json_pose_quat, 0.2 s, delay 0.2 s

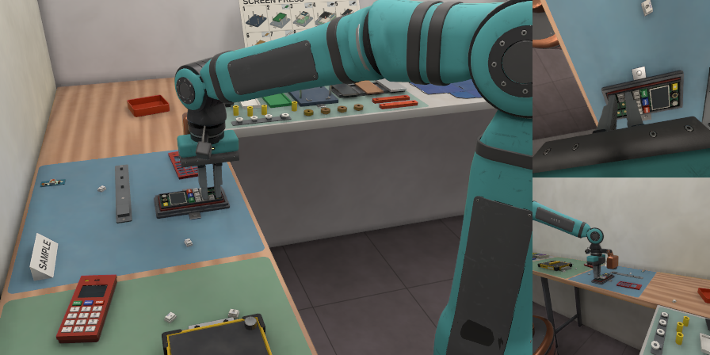R 533 -278 854, 0 0 -100, 90 44 0, 15. Camera 267 543 1372, 16 -86 -49, -98 -18 0
{"arm": {"position": [0.533, -0.278, 0.854], "rotation": [0.001, -0.531, -0.847, 0.000], "gripper": 0.015}}

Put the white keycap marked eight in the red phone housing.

{"arm": {"position": [0.531, -0.271, 0.879], "rotation": [0.002, -0.540, -0.842, -0.001], "gripper": 0.024}}
